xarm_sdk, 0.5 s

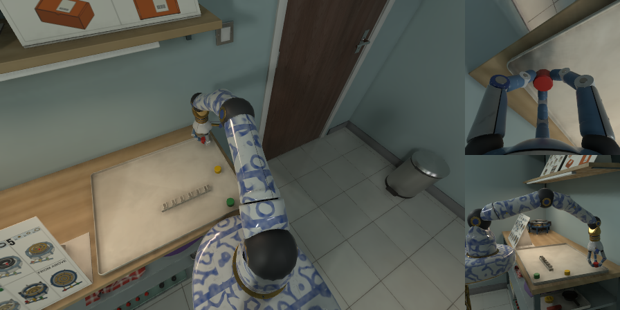R 691 -69 844, 11 0 -99, -53 85 -6, 27, tips 0 -20 146, 19 11 146, -19 11 146. Base. Camera 7 117 1601, 55 -28 -79, -46 -89 0
arm.set_servo_cartesian([690.6, -68.9, 844.3, -176.8, 5.1, -147.6])
arm.set_gripper_position(160)
arm.move_thumb(0.0, -20.4, 146.1)
arm.move_index(19.1, 11.0, 145.9)
arm.move_middle(-18.6, 11.1, 146.0)
base.move(0.0, 0.0, 0.0)

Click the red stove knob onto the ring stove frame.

arm.set_servo_cartesian([644.0, -45.5, 912.3, -177.3, 4.9, -147.7])
arm.set_gripper_position(68)
arm.move_thumb(0.0, -0.2, 136.0)
arm.move_index(-6.0, -3.0, 129.9)
arm.move_middle(6.4, -4.0, 130.0)
